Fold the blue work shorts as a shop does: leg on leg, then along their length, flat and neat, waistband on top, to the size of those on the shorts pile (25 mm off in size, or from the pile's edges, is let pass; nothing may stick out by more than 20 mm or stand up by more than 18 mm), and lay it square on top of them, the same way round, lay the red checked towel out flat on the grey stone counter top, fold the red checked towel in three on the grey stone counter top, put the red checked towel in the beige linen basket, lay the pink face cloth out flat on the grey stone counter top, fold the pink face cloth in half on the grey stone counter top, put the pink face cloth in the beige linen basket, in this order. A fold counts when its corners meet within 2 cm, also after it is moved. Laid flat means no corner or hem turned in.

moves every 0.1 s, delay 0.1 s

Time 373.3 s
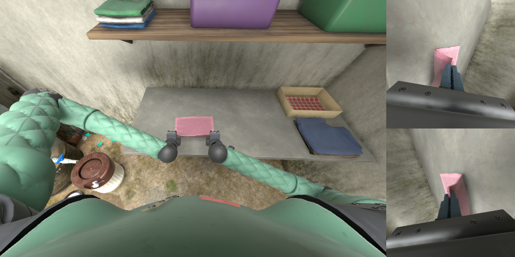C555 R529663355503557582499582443003e641651262 L473663357503557582502418557003e359584342 E500555

R500512486502500500500 L500513485503500500500e500522491
R499512485502500500500 L500512485502500500500e495527484
R499512486502500500500 L499512486502500500500e496523486
R499513485502500500500 L499513486502500500500
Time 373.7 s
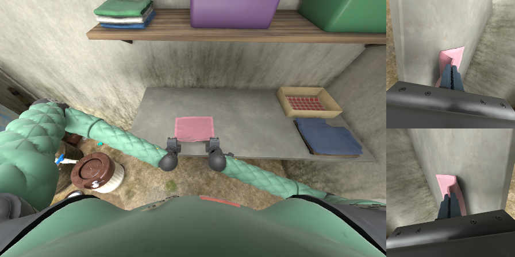C555 R529668350503555583499583445003e642651256 L473668352503555584502416555003e360593339 E500555

R500512486502500500500 L500512486502500500500e499520489
R500513486502500500500 L500513486502500500500e496524483
R500513486502500500500 L499513485502500500500e497522483
R500512486502500500500 L500512485502500500500e497521483
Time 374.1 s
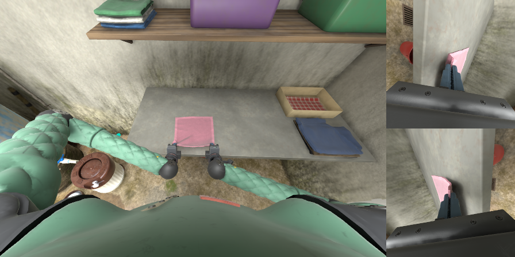C555 R528675344503552585499585448003e643652250 L473675345503552585502415552003e359603333 E500555

R500512485502500500500 L500512486502500500500e495523480
R500510488 L499510489502500500500e496518484
R500507492501500500500 L499506492e499508494
R500503496 L500503496
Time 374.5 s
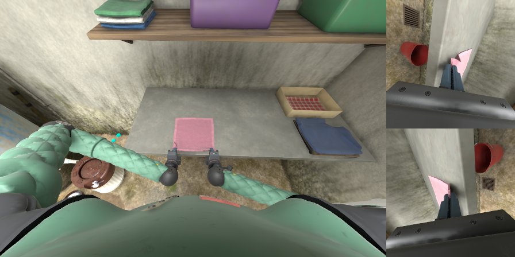C554 R528679339503551586499586449003e644652246 L473680341503550586502414550003e357612326 E500555

hold
L500499499
R500499499
hold
hold
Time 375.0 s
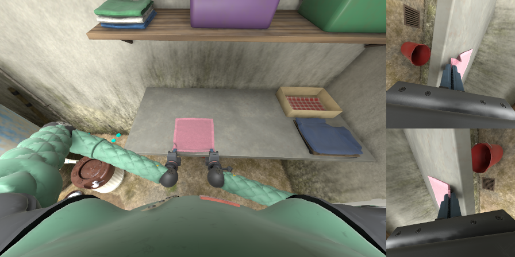C554 R528681338503550586499586450003e643652245 L473681340503550586502414550003e357613325 E500555

R500499499500500500510 L500499499500500500510
R500499499500500500507 L500499499500500500507
hold
hold
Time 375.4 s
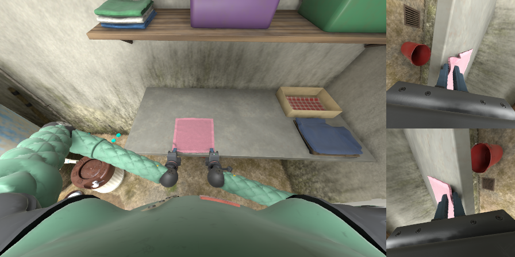C554 R528681338503551586499586449009e643652245 L473681340503550586502414550013e357613326 E500555

R500498500500500500508 L500498500501500500505
R500497501 L500497500
R500496501 L500496501500500500500
R500495501 L500495501
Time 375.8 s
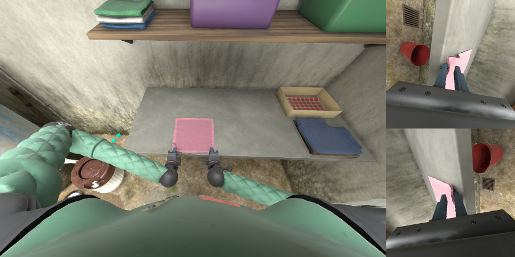C554 R528680339503551586499586449017e643652245 L473680340503550587502413550018e357613326 E500555

R500495500 L500495500
R500497497 L500497497
R500498492 L500499493
R500499489 L500499489
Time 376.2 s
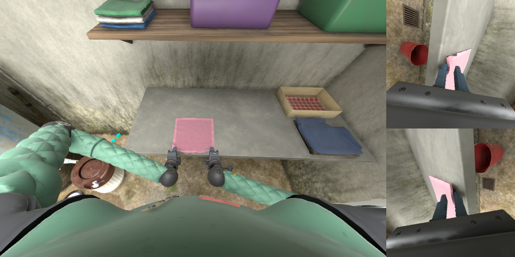C554 R528679338503551586499586449017e644652245 L473679340503550587502413550018e357612325 E500555

R500498488501500500504 L500498487500500500504
R500498487 L500498487
R500498486500500500514 L500498487500500500514e497508490
R499498487 L500498488e495510486
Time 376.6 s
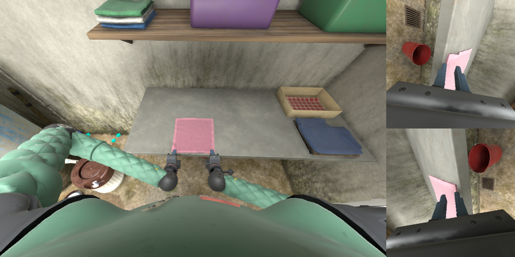C554 R528679333503550586498587450030e644652242 L473679335503550587502413550030e357614324 E500555

R499498489500500500514 L499498488500500500514e495509487
R499500490 L500499490e498506492
R500502493500500500514 L500502493501500500514
R500503496 L500503496
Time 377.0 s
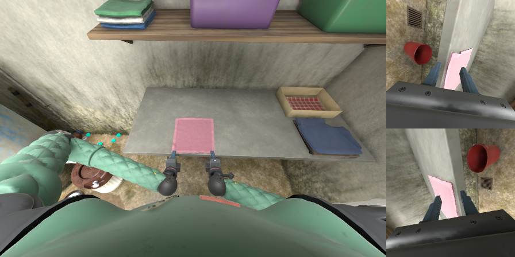C554 R528679330503550586498586450045e645652240 L472679331503550586502414550046e355619319 E500555

R501503498 L500503498
R500501500 L501500500
R500499501 L500499501
R500498501 L500498501
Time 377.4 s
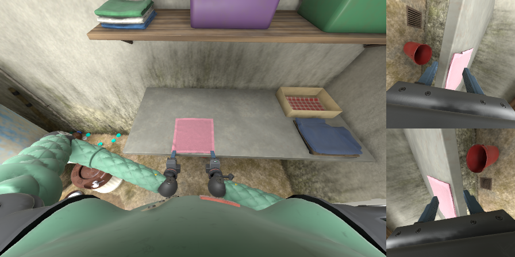C554 R528680329503550586498586450060e645652239 L472680330503550587502413550060e356620318 E500555

R500498500e501500506
hold
hold
R500503501500500500512 L499503502500500500512
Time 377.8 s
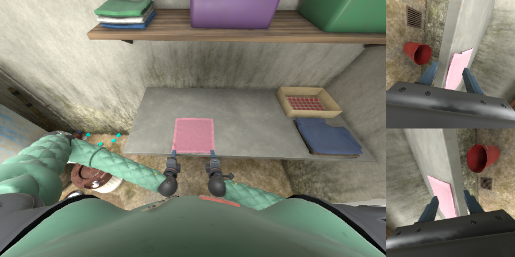C554 R528680329503550586498586450060e645651240 L472680331503550587502413550060e356619318 E500555

R501508503501500500524 L498507505500500500524
R501512506 L497511507
R501514508 L497514508e500498502
R501515508 L496516508e500498502
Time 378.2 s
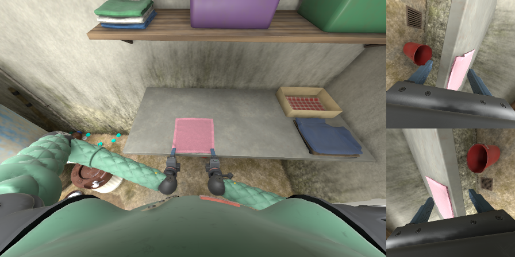C554 R528684331503550587498587450084e645652240 L471684333503550587502413550084e355619318 E500555

R501515508 L497515509e500498501
R500513507 L498513507e500500500
R500510504 L499509504e501501500
R500507502 L500507502e501501501
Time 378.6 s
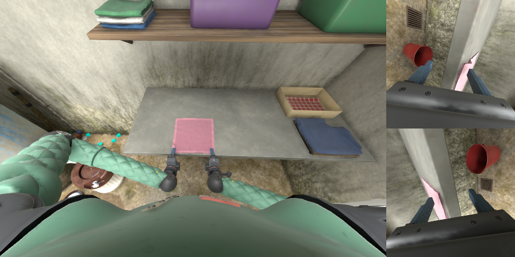C554 R529691335503550587498587450084e644652241 L470691337503550587502413550084e355619318 E500555

R500504500 L500504500e502500501
R500503499 L500503499
R500502499 L500502498
R500501498 L500501497
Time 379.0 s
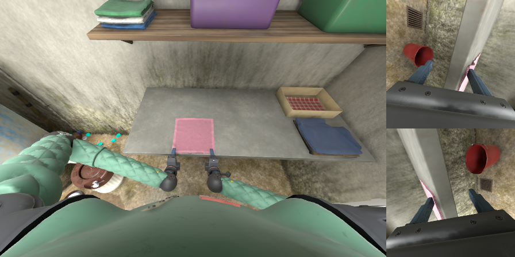C554 R529693335503550587498587450084e643653241 L470693337503550587502413550084e356620318 E500555

R500500496 L500500496
R500500494 L500500495
R500500493 L500499493
R500500492 L500499492
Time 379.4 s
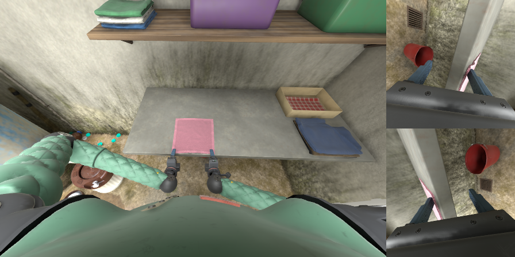C554 R529693334503549587498587451084e643653240 L470693336503549587502413549085e356621317 E500555

R500500491 L500499492
R500499491 L500499493
R500499491 L500499492
R500500492 L500499492
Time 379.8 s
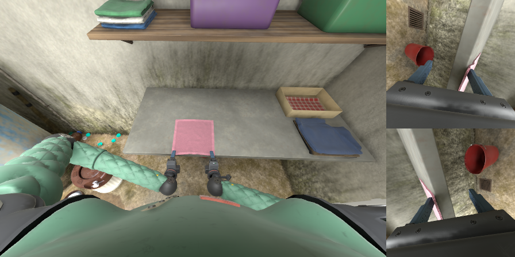C554 R528693332503549587498587451084e643653239 L470693333503550587502413549085e356622316 E500555

R500500492 L500500492
R500500492 L499500492
R500499492 L499499492e501500502
R500499493 L500499493
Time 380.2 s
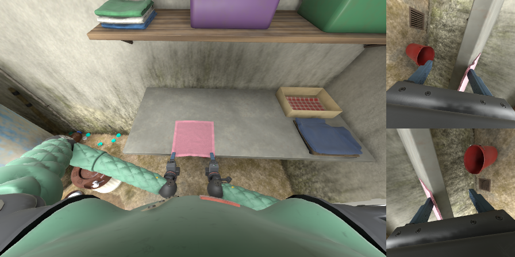C554 R528693328503549587498587451084e644652237 L470693330503550587502413549085e356623315 E500555

R500500494 L500499495
L500499497
hold
hold
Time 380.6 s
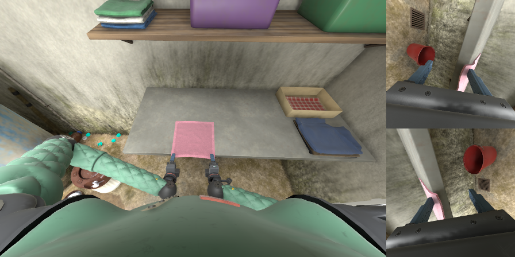C554 R528693327503549587498587451084e644652236 L470693329503550587502413550084e356623316 E500555

hold
R500496500500500500489 L500495501500500500489
R500492501500500500474e501499507 L500491503500500500474
R500490503 L500490504
R500489504499500500478 L500490505500500500478
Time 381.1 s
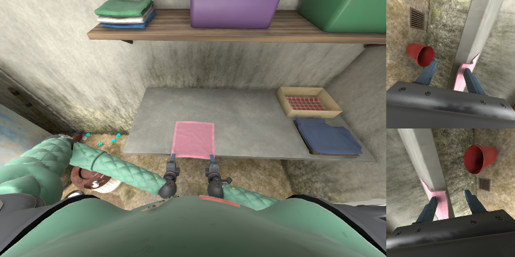C554 R528692327503549587498587451065e644652237 L470691329503550587502413550066e356622316 E500555

R500489505 L500489505
R500489506500500500488 L500489505500500500488
R500491505 L500491505
R500492504500500500492 L500492505501500500491
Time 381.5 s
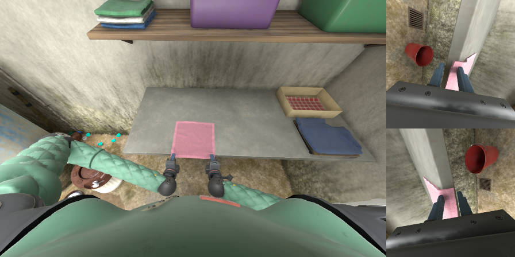C554 R528687330503550587499587450031e645652239 L470687332503550587502413550032e355620317 E500555

R500494503 L500494503
R500495502501500500490 L500495501500500500490
R500495500 L500495500500500500491
R500495498500500500493 L500496499500500500494e501496504
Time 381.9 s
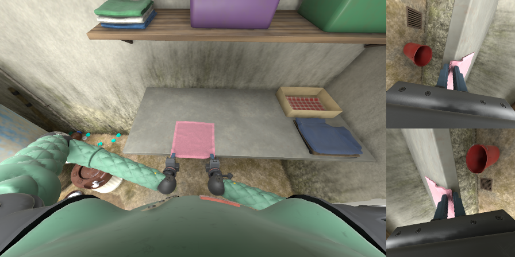C554 R528685331503550587499587450014e645652240 L470685334503550587502413550012e354619317 E500555

R500496498 L500496498
R500497498 L500496498
hold
R500498499500500500496
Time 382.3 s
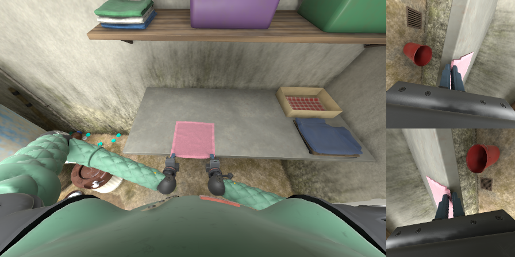C554 R528684331503550587499587450010e645652240 L470684333503550587502413550005e354618318 E500555

hold
L500498499
hold
hold
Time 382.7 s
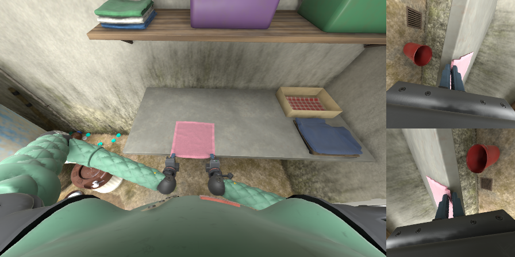C554 R528684331503550587499587450010e645652240 L470684333503550587502413550004e354618318 E500555

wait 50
R500498499500500500510
hold
hold
hold
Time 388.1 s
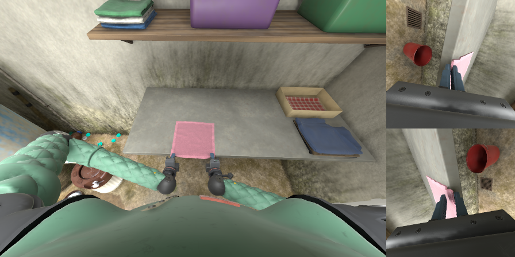C554 R528683331503550587499587450020e645651240 L470684333503550587502413550004e354618318 E500555

R500498500
R500497500
R500496500
R500497500
hold
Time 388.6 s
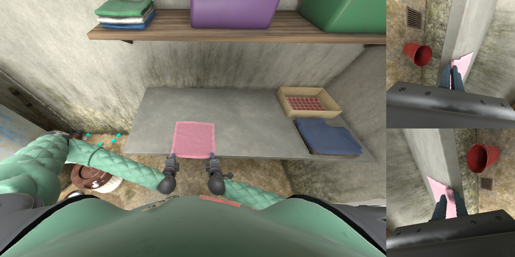C554 R528683331503550587499587450020e645651240 L470684333503550587502413550004e354618318 E500555

hold
R500499498
R500499496
R500499495
R500499495
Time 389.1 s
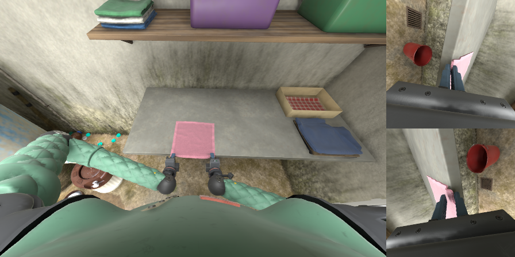C554 R528683330503550587499587450020e645651240 L470684333503550587502413550004e354618318 E500555

R500499495
R500499496
R500499497
hold
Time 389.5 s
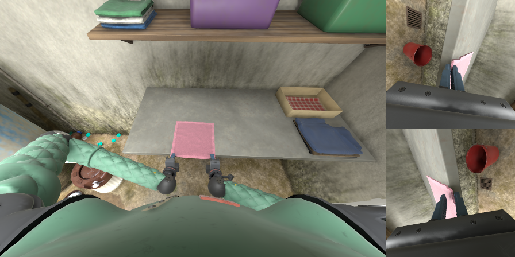C554 R528683329503550587499587450020e645651239 L470684333503550587502413550004e354618318 E500555

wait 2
R500499499500500500494
R500499498500500500487
R500500497
R500501496500500500494
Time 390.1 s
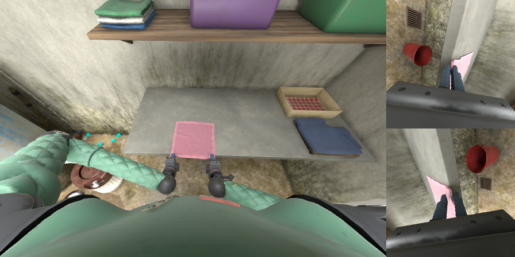C554 R528683329503550587499587450006e645651238 L470684333503550587502413550004e354618318 E500555

R500502496
R500502497
hold
hold
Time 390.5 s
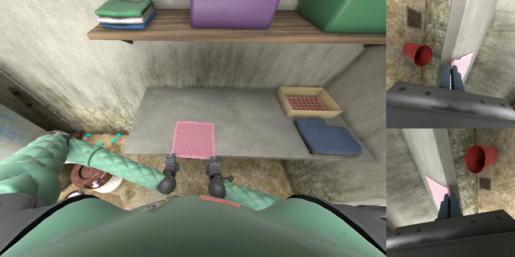C554 R528684327503550586499587450003e645651237 L470684333503550587502413550004e354618318 E500555

hold
R500496499498500500500 L500496500497500500500
R500493500495501500500 L500493501495500500500
R501489504492501500500 L500490503493501500500
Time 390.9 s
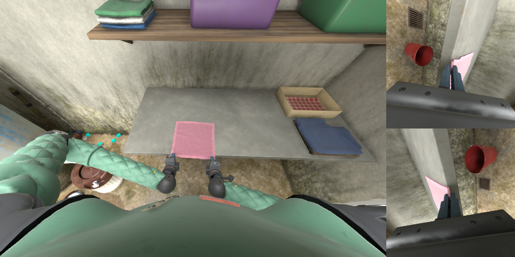C554 R528683327503552585498585448003e645651238 L470683333503552585502415552004e354618318 E500555

R500486506491501500500e498501518 L501487505490501500500
R500485507490500500500e498501520 L501486507489501500500
R500486507489500500500e496502519 L501486508490501500500
R501487508489501501500 L501487507490500501500
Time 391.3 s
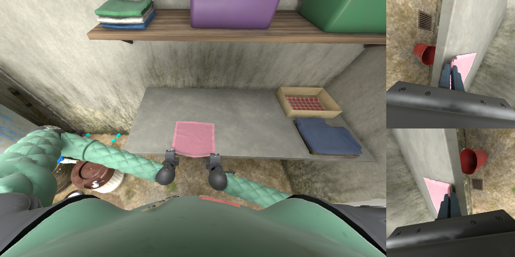C554 R529678330503564577498577436003e644652243 L471678336504564577503423564004e351612320 E500555

R501487508489501501500 L501487508489500501500
R501488509488501500500 L501487509488501500500
R500487510488501500500 L500487510489501500500e495477511
R500487510489501500500 L500488510490501501500
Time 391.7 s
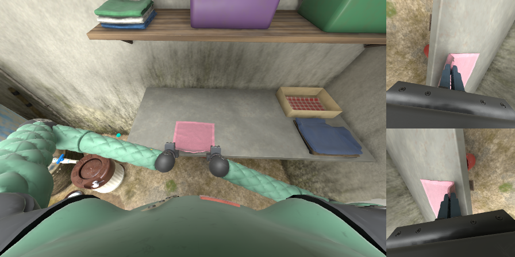C554 R529673334504576565496565424003e642653251 L471673340504576565504435576004e349604323 E500555

R501487511490501500500 L501487511489501501500
R501488511490501501500 L501488511489501500500
R501489511489501501500 L501489511490500500500
R502489512489501500500 L501489511489500501500
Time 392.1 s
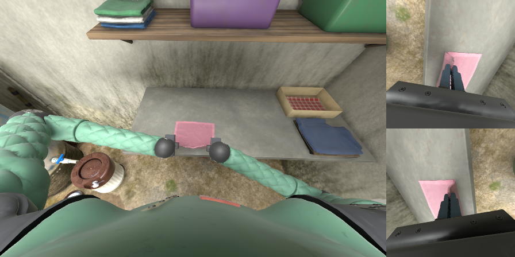C555 R529668339503585552494552415003e638654259 L471668345504585552506448585004e347596327 E500555

R501490512489501500500 L501489512488501501500
R501490512488500501500 L501490512488501501500
R501490512488500501500 L501490512488500501500
R501490512488501501500 L502490512489500501500
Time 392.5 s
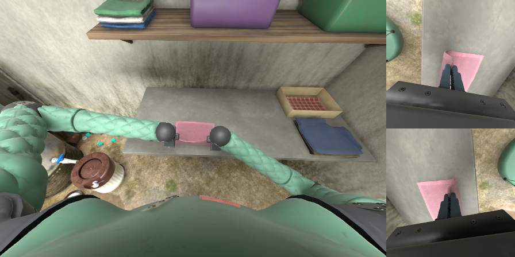C555 R530664344503592539493539408003e633655268 L472664350503592538507461592004e347588330 E500555

R501491512489501501500e488499524 L501490512489501500500
R501491513489500500500e494492529 L501491513489501500500
R501492513488500500500e499486534 L501492513489500501500
R501493514488501501500e502482535 L501493514488500501500
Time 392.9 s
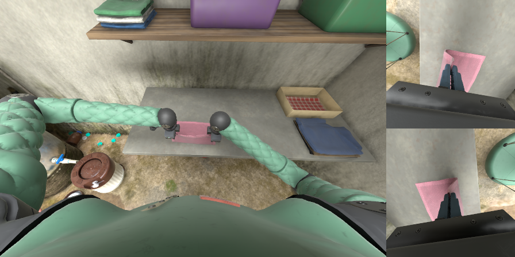C555 R530661350502597522492522403003e629654278 L472661355502598522508478597004e348583333 E500555

R502495514488501501500e503482534 L501494514488501501500
R502496514488500501500e503481532 L502496514488501501500
R501497514488500501500e503481530 L502498514488500501500
R501499514488500501500e503480528 L502499514489500501500
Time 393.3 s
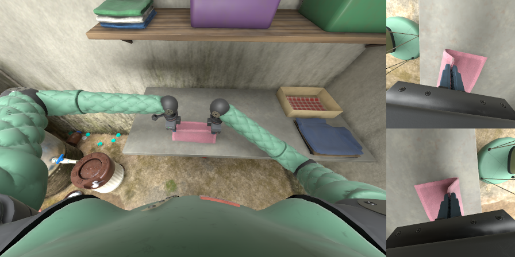C555 R531659357501600502491502400003e631646292 L473659362500600502509498600004e351579337 E500555

R502501514489500501500e503480527 L501500514489500501500
R502501515490500501500e502480525 L501501514489500501500
R501502515490501501500e501480525 L501502514490500500500
R501503514489500501500e500480525 L501503515490500500500
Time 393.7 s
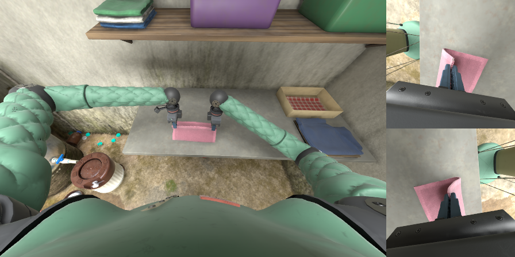C555 R531660363499599487492487401003e633638303 L473659368499599486509514599004e356578340 E500555

R501503514489500501500e499481524 L501504514490500501500
R501503514489500501500e497481524 L501504514490500501500
R501505514489500501500e496481523 L501505513489500501500
R501505513490500501500e495482522 L501505512489500501500
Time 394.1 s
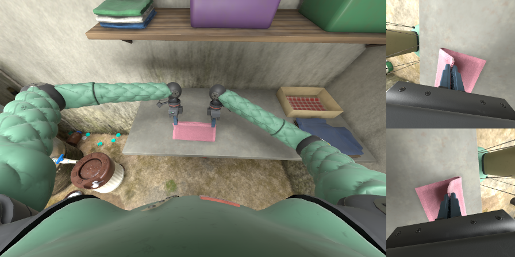C555 R532662369498595470492470405003e634629312 L474662375498596471509529595004e361580344 E500555

R501505513490500501500e494482522 L501506513490500501500
R500507512491500501500e493483521 L501508512492500501500
R500509512492500501500e493483521 L500509512493500501500
R501510511493500500500e492485519 L500510511493500501500
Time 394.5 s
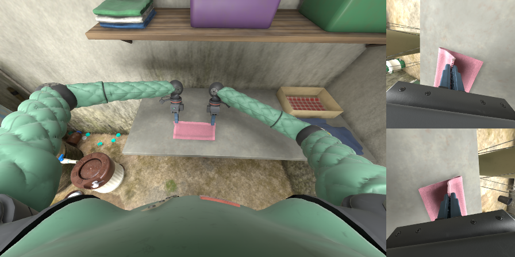C555 R532666376496589455492455411003e633621320 L474666381496589455508545589004e368582347 E500555

R501510511493500500500e490485519 L501511510493500500500
R500511510493500501500e489485519 L501512510493500500500
R500512508494500501500e489488517 L500512509494500501500
R501510506495501500500e489491514 L500510506495500501500
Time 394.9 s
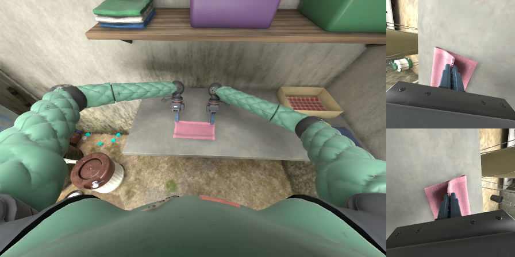C555 R532671380495584445493445417003e631614327 L475671386496584446508554583004e374586350 E500555

R501506504496501500500e490494511 L500506503496500500500
R500503501e492498507 L500502500498500500500
L500500499
hold
